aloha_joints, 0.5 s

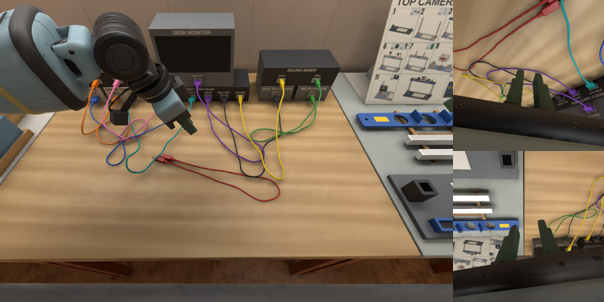R joints 150 76 -93 113 100 -96 24, 463 -388 233, 25 7 -97, -26 97 0, 32. L joints 123 37 -88 106 89 -73 7, 533 89 106, 17 -30 -94, 88 47 1, 17. Torso joints 342. Base. Head 0 53. Camera 210 0 434, 60 0 -80, 0 -100 0
[2.154, 0.643, -1.530, 1.845, 1.559, -1.270, 0.124, 0.15, 2.614, 1.319, -1.625, 1.981, 1.750, -1.668, 0.422, 0.29, 0.342, 0.000, 0.000, 0.000, 0.001, 0.924]

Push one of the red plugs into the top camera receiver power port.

[2.156, 0.437, -1.511, 1.872, 1.681, -1.390, -0.280, 0.15, 2.617, 1.318, -1.623, 1.979, 1.752, -1.671, 0.421, 0.29, 0.340, 0.000, 0.000, 0.000, 0.001, 0.922]
